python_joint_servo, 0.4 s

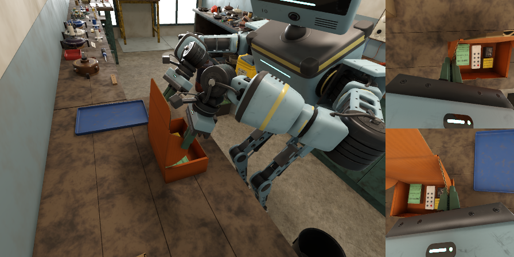R joints 115 26 -77 104 50 -84 63, 616 -62 160, 65 12 -75, 20 -98 2, 3. L joints 127 36 -85 91 81 -84 40, 623 178 170, 34 -6 -94, -27 -96 -3, 2. Torso joints 355. Base. Camera 800 556 574, -36 -68 -64, -91 41 7
right.servo_j([2.000, 0.460, -1.347, 1.818, 0.866, -1.462, 1.104])
right.gripper.move(0.003)
left.servo_j([2.210, 0.635, -1.482, 1.596, 1.412, -1.467, 0.692])
left.gripper.move(0.002)
torso.move(0.355)
base.move(0.000, 0.000, 0.000)

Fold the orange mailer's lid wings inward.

right.servo_j([1.989, 0.307, -1.420, 1.810, 0.648, -1.706, 1.540])
right.gripper.move(0.004)
left.servo_j([2.210, 0.626, -1.520, 1.753, 1.236, -1.484, 1.239])
left.gripper.move(0.004)
